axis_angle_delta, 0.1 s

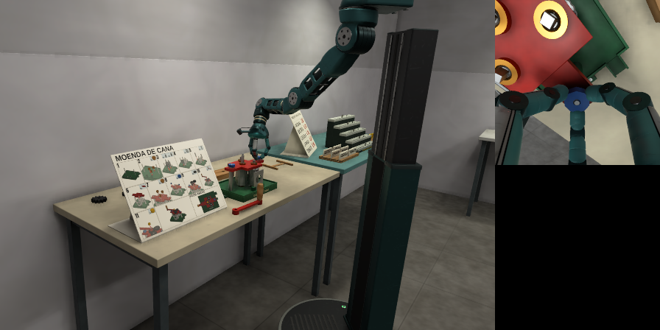R 364 -372 145, -1 0 -100, -37 -93 1, 22, tips 0 -21 152, 17 10 151, -16 9 151. Base. Camera 508 1330 576, -5 -96 -27, -100 4 4

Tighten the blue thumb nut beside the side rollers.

position: 0.1 0.2 0.0; rotation: -0.01 -0.01 -1.00 29.0; gripper: 0.8; thumb: 0.0 2.5 -1.4; index: -2.8 -1.7 -2.0; middle: 2.5 -1.5 -1.8
base: 0.0 0.0 0.0
